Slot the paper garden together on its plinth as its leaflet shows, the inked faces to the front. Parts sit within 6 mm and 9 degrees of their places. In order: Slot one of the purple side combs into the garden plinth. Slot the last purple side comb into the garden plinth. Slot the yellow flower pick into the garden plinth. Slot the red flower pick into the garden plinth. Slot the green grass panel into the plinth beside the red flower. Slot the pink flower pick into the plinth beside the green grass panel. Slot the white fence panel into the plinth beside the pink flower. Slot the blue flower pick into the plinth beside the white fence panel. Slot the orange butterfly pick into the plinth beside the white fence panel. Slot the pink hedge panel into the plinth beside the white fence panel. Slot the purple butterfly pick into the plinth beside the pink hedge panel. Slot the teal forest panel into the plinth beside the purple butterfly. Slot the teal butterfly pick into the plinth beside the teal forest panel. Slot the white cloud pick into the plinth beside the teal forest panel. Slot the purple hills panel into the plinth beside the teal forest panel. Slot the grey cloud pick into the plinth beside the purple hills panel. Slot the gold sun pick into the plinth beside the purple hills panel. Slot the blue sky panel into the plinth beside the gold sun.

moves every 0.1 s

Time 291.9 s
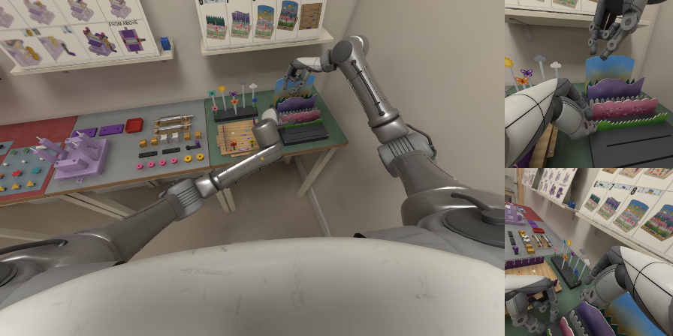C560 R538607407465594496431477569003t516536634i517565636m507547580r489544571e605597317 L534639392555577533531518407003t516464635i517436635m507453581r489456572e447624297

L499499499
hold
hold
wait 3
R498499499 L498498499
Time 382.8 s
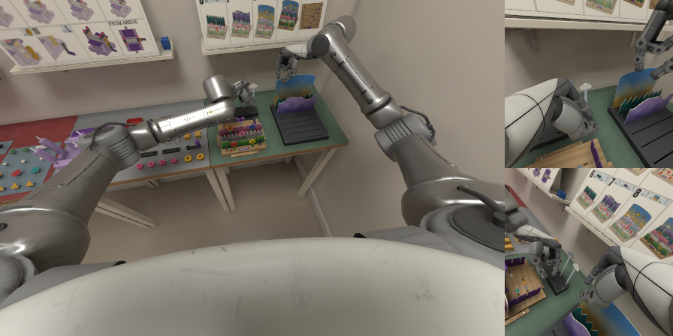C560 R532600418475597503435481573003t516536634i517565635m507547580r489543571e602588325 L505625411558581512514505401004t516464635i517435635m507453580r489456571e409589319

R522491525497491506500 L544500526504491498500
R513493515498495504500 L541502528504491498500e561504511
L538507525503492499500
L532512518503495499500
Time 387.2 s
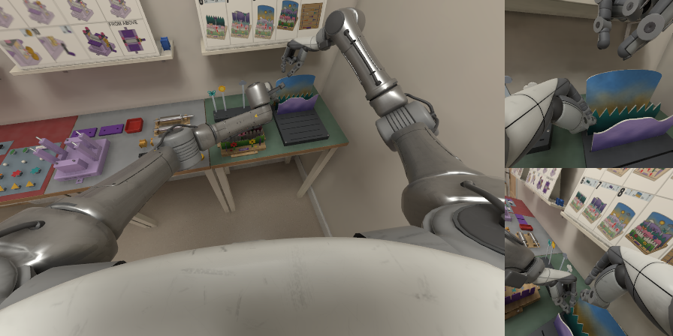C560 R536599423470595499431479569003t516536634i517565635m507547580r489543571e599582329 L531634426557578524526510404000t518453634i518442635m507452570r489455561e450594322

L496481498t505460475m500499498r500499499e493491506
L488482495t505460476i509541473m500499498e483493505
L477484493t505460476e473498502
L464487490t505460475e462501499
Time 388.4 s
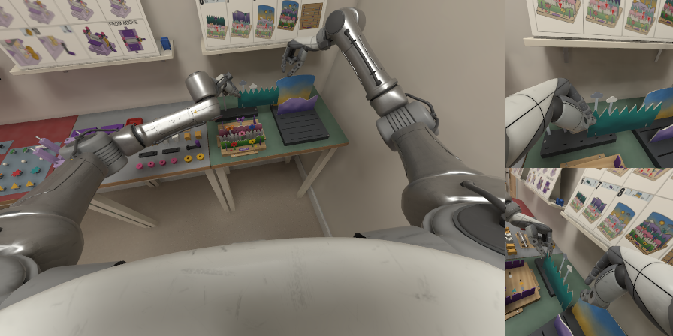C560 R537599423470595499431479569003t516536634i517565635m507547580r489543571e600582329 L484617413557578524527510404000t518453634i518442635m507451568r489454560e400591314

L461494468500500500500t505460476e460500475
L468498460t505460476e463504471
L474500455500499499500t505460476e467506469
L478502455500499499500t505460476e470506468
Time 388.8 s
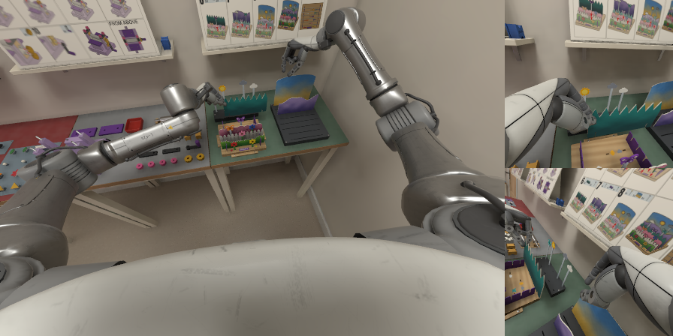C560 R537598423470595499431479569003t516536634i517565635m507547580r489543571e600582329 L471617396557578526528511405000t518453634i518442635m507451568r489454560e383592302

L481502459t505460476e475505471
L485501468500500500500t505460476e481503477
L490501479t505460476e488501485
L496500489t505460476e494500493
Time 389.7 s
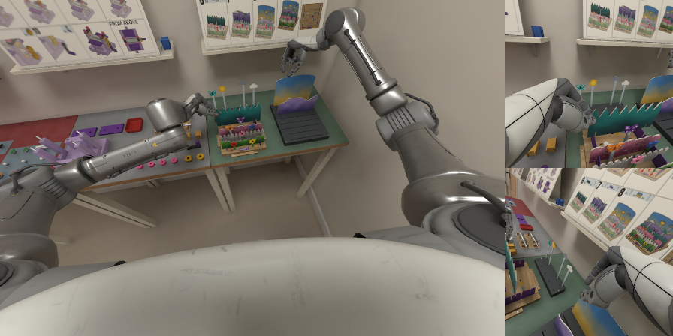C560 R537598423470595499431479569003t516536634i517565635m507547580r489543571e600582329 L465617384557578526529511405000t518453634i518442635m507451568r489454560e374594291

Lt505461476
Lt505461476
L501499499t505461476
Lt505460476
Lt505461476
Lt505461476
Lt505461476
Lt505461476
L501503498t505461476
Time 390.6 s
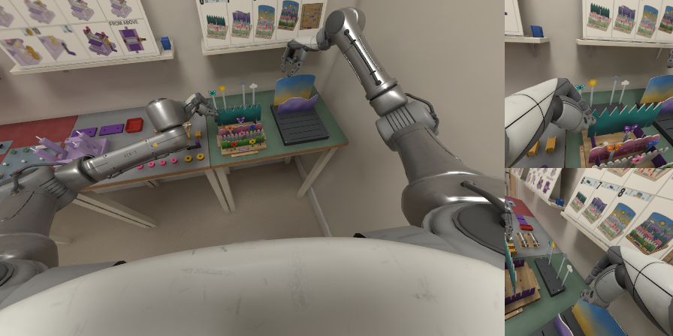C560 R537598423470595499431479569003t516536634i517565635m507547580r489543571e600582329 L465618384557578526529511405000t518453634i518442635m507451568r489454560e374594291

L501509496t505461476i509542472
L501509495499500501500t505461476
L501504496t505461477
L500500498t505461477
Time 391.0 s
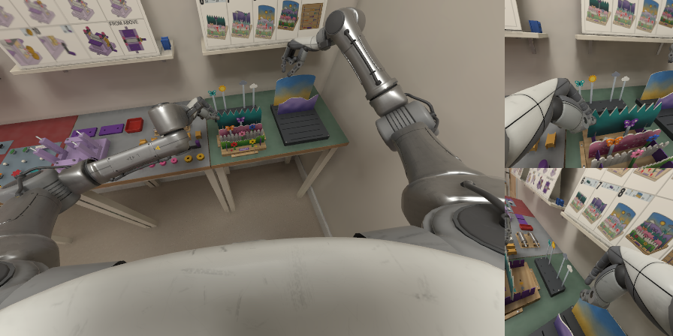C560 R537598423470595499431479569003t516536634i517565635m507547580r489543571e600582329 L465621383556579525529510405000t518453634i518442635m507451568r489454560e375596290

Lt505461477
Lt505461477
L500499499t505461476
Lt505461476
L500499499501501499500t505461477
L500500498t505461477
L499502498501500500500t505461477
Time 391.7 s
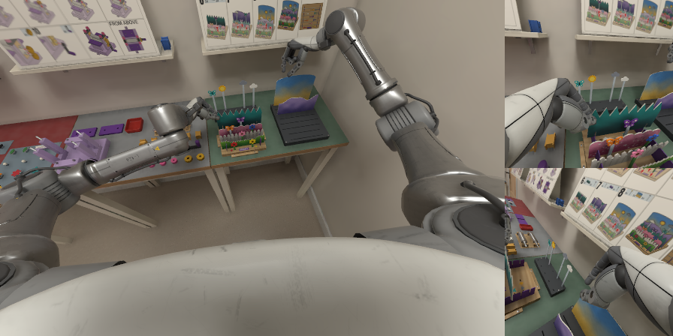C560 R537598423470595499431479569003t516536634i517565635m507547580r489543571e600582329 L465621383557578525528510405000t518453634i518442635m507451568r489454560e375596290

L500503498502500500500t505461476
L500505498t505461476
L500507499t504461477
L500510499t504461477
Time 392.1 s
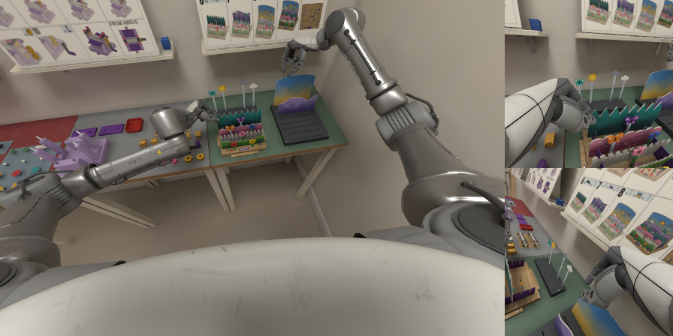C560 R537598423470595499431479569003t516536634i517565635m507547580r489543571e600582329 L465623383557578527528512405000t518453634i518442635m507451568r489454560e375598288

L500512499500500499500t504461477
L500512499t504461476i509542471
L499511498501500499500t504461476e502505497
L499508498t504461477e501503498
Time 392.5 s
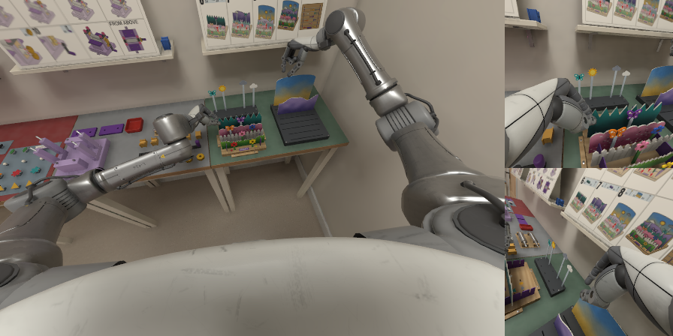C560 R537598423470595499431479569003t516536634i517565635m507547580r489543571e600582329 L465629383558577527528512405000t518453634i518442635m507451568r489454560e376601286

L499503499t504461477
Lt504461477
Lt504461477
Lt504461477
Lt504461477
Lt504461477
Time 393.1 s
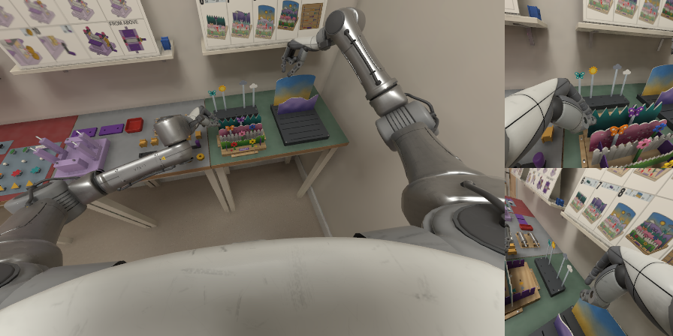C560 R537598423470595499431479569003t516536634i517565635m507547580r489543571e600582329 L465630383558577527528512405000t518453634i518442635m507451568r489454560e376602286

L500501499t504461477
L500504499t504461477
L500506499t504461477
L500507499t504461477
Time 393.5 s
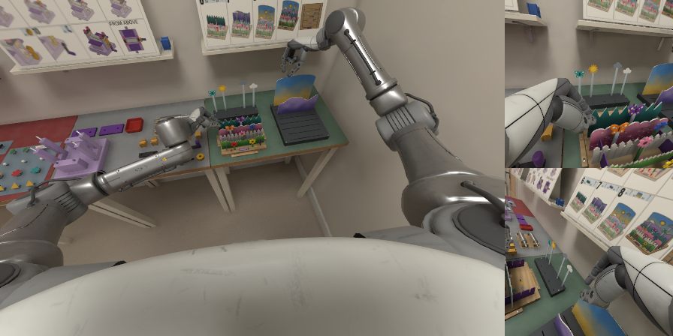C560 R537598423470595499431479569003t516536634i517565635m507547580r489543571e600582329 L465632383558577527528512405000t518453634i518442635m507451568r489454560e377603285

L500505499t504461477
L500502499t504461477
Lt504461477
Lt504461477
Lt504461477
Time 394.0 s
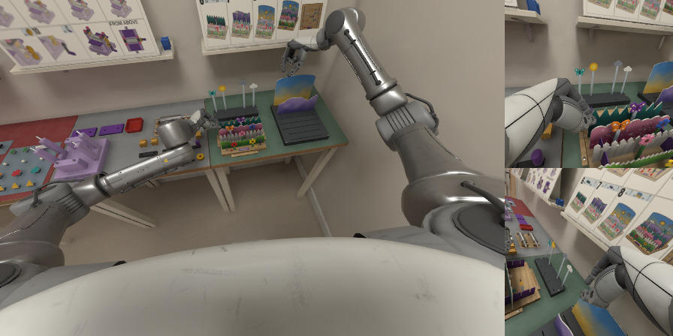C560 R537598423470595499431479569003t516536634i517565635m507547580r489543571e600582329 L465633383558577527528512405000t518453634i518442635m507451568r489454560e377604285

Lt502479491i504524489
Lt500501500i500501500
Li500499500
hold
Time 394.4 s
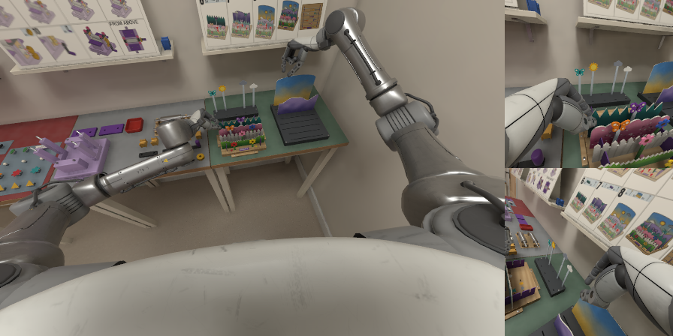C560 R537598424470595499431479569003t516536634i517565635m507547580r489543571e600582329 L465633383558577527528512405000t518455634i518440636m507451568r489454560e377604285

Lt500499499i500500499
Lt500500499i500499499
Lt499504500i499496500m500500501
Lt499509500i499494500m500500502r500502505
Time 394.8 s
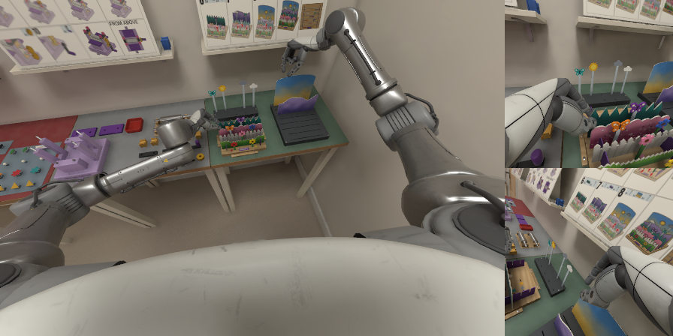C560 R537598423470595499431479569003t516536634i517565635m507547580r489543571e600582329 L465633383558577527528512405000t517458634i518437635m507451568r489454561e377604285

Lm500501508r500503507
Lt499504500i499498500m500501505r500502507
R494500498501501499500 L497495498t500503501i500501500m500501507r500500505
R484500497501503499500 L493488497m500500506r500500504
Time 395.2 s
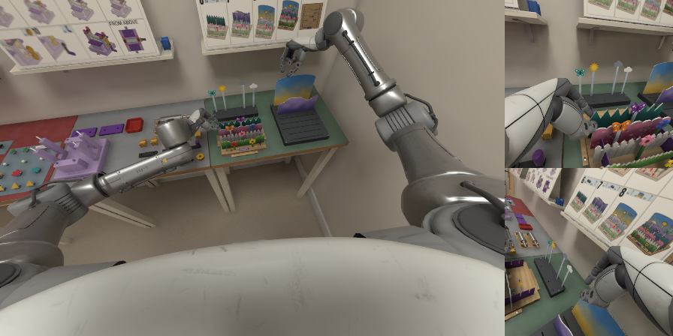C560 R535599423471596500432479570003t516536634i517565635m507547580r489543571e600582329 L464632382558577527528512405004t516463634i517434635m507453576r489456569e376603284

R471501496502506498500 L484482497499503501500
R458503495503509496500 L473481499497508502500
R449504495504511495500 L468483505495513503500
R446504495504512496500 L466487513493516504500t500499500m500500501
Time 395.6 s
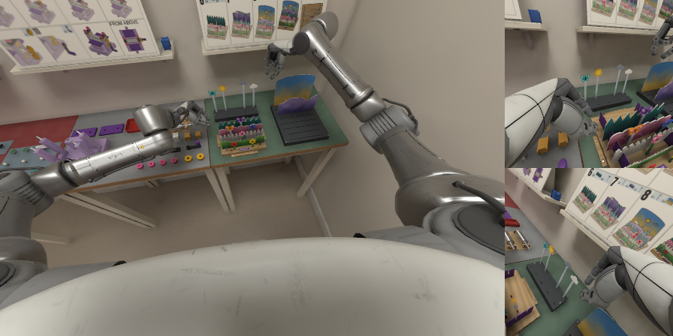C560 R517600423477597507441480578003t516536634i517565635m507547580r489543571e593586331 L454626384558580515514508401004t516464634i517435635m507453580r489457571e367589286

R447504495504512496500 L468490520492517504500e485425526
R449504495504512496500 L471492525493517504500e497422533
R452503495504511496500 L473493528494515504500e509431535
R455503495504510496500 L475492529494513504500e518452534
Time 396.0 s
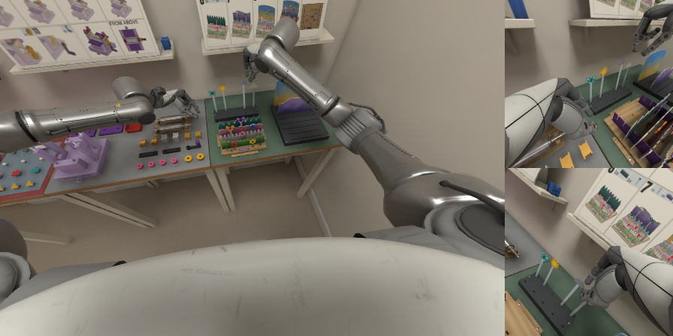C560 R496603421485598515454479586003t516536634i517565635m507547580r489543571e577591334 L441624394555583493490498401003t516464634i517435635m507453580r489457571e365559297

R457504495504510496500 L480493527495512504500e522478530
R454504495504511496500 L487494520496511504500e521497524
R449506494504512495500 L491496515496509503500e519506519
R446506494505512495500 L495498507498505502500
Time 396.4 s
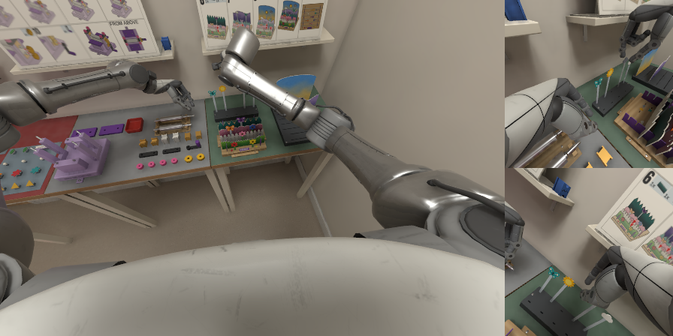C560 R475605420494597522467477592003t516536634i517565635m507547580r489543571e557592335 L435622402550584480476492403003t516464634i517435635m507453580r489457571e373554306

R447508495505512495500 L499498501
R454512498504510496500 L501498499500500501500
R464517502503508497500
R480519506502505498500
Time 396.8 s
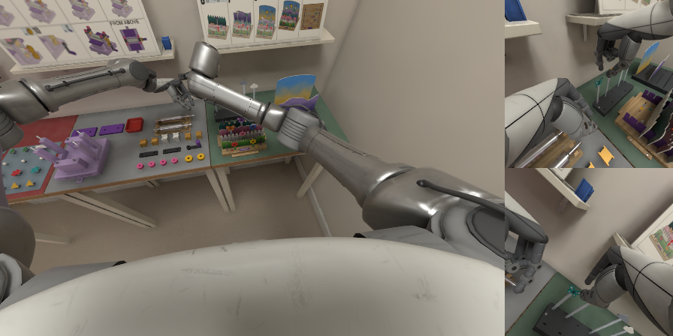C560 R457611421503596526479475594003t516536634i517565635m507547580r489543571e535589334 L435622402550584480475491403003t516464634i517435635m507453580r489457571e374555308

R493518507 L502499499
R500512505
hold
hold
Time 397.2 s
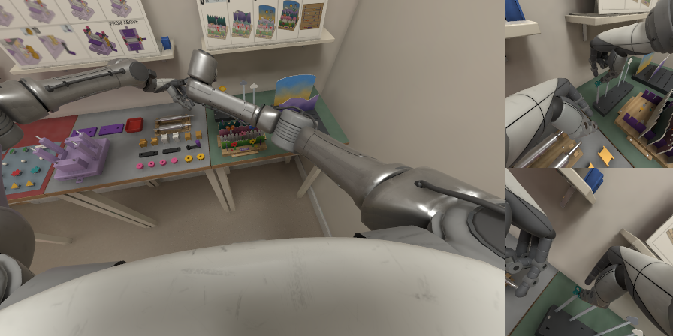C560 R456616423503596527479474594003t516536634i517565635m507547580r489543571e530589332 L435622402549585480475491403003t516464634i517435635m507453580r489457571e374554307

hold
hold
hold
hold
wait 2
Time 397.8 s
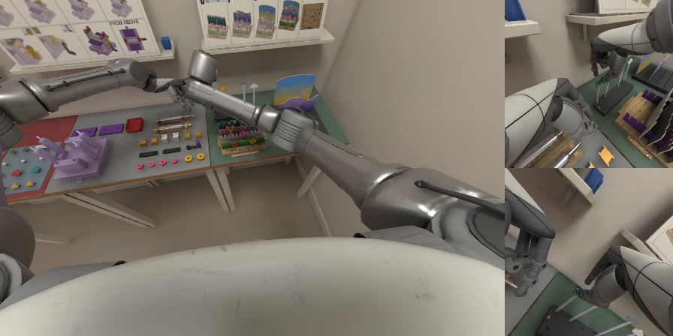C560 R456616423503596527479474594003t516536634i517565635m507547580r489543571e530589332 L435622402549585480475491403003t516464634i517435635m507453580r489457571e374554307

R503498499 L502498498
hold
R503499499
hold
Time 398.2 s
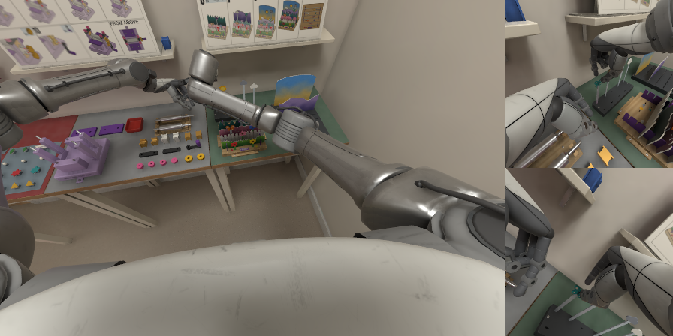C560 R457616423503596527479474594003t516536634i517565635m507547580r489543571e531589332 L435622402549585480475491403003t516464634i517435635m507453580r489457571e374554307

hold
R501504500
R502510500
R502512500
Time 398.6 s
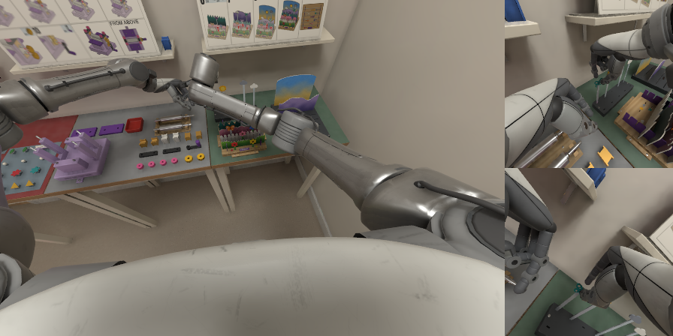C560 R457619424503596527479474594003t516536634i517565635m507547580r489543571e531590332 L435622402549585480475491403003t516464634i517435635m507453580r489457571e374554307

R501511499
R501507498
hold
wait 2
Rt500502500i500498500
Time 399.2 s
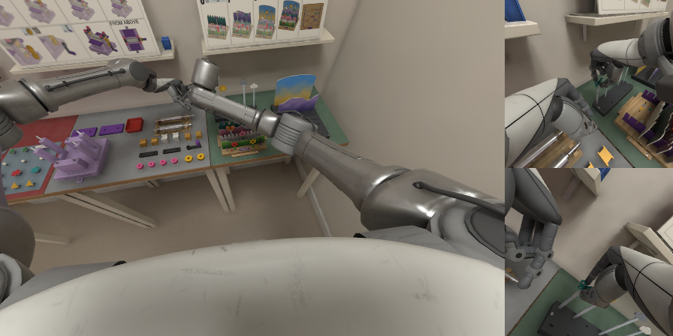C560 R457621423503596527479474594003t516536634i517565635m507547580r489543571e530591331 L435622402549585480475491403003t516464634i517435635m507453580r489457571e374554307

Rt500504500i500497500
Ri500496500
Rt500504500i500496500
Rt500503500i500496500
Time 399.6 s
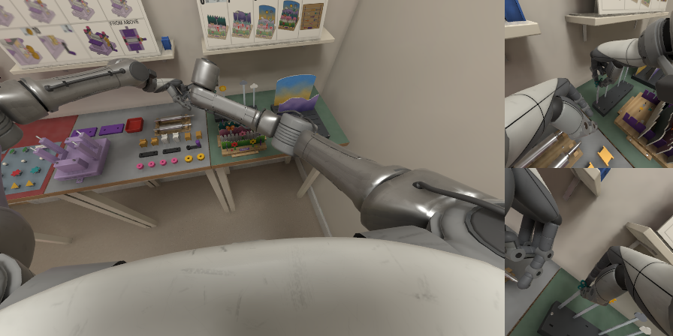C560 R457621424503596527479474594000t517541634i517560635m507547580r489543571e530591331 L435622402549585480475491403003t516464634i517435635m507453580r489457571e374554307

Rt500503500i500496500
Rt501503500i501496500
Rt501504500i501496500
Rt502515495i503485494m500500499r500500499
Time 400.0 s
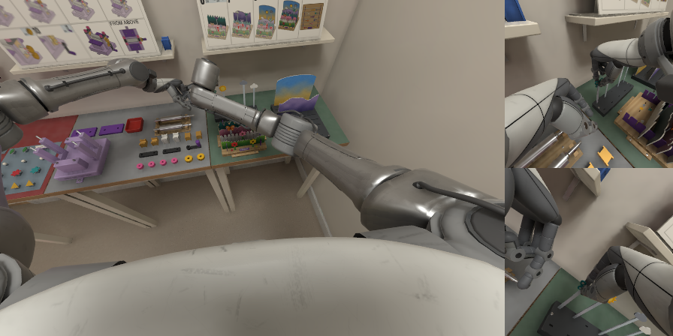C560 R457621424503596527479474594000t517543635i518558636m507547580r489543571e530591331 L435622402549585480475491403003t516464634i517435635m507453580r489457571e374554307

Rt503530485i506469483m500500497r500500497
Rt506541474i509459471m500500496
Rt505540475i508460472r500500497
Rt505540476i509459473m500500497r500500497
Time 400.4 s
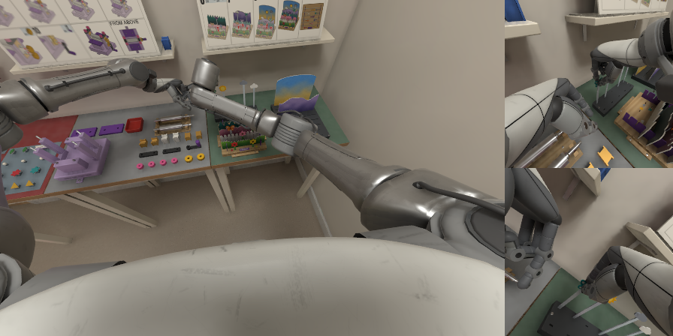C560 R457621424503596527479474594000t518546633i518557635m507547576r489543568e530591331 L435622402549585480475491403003t516464634i517435635m507453580r489457571e374554307

Rt505539476i509459472m500500497r500500497
Rt505539477m500500497r500500497
Rt505538477m500500497r500501497
R501496499t505538477m500500497r500501497
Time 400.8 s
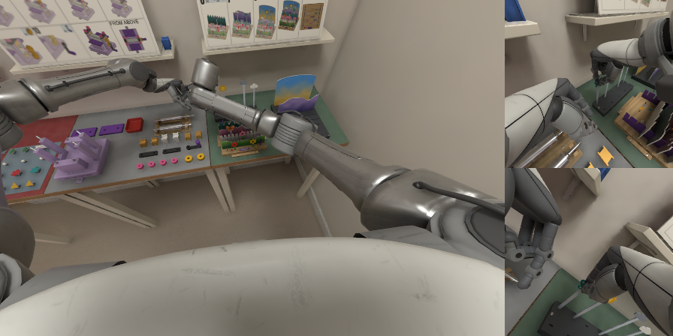C560 R457621424503596527479474594000t518546633i518557635m507547572r489544563e530591331 L435622402550585480475491403003t516464634i517435635m507453580r489457571e374554307

R501493499t505539477m500500497r500501497
R502488499t505539477m500501497r500501498
R502485499t505539477
R503482493t505538477m500501498r500502499
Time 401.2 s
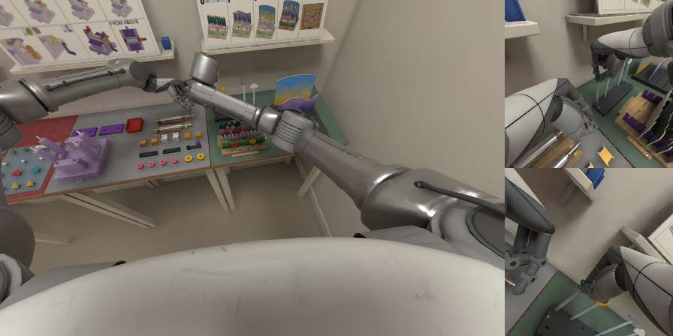C560 R457617423503596527479474594000t518546633i518557635m507548568r489545561e531590332 L435622402550585480475491403003t516464634i517435635m507453580r489457571e374554307

R505479483t505538477e509500503
R513479475t505538477i509458472e518506502
R524484470500501500500t505538477e526513500
R535491472499501499500t505538477e533516499
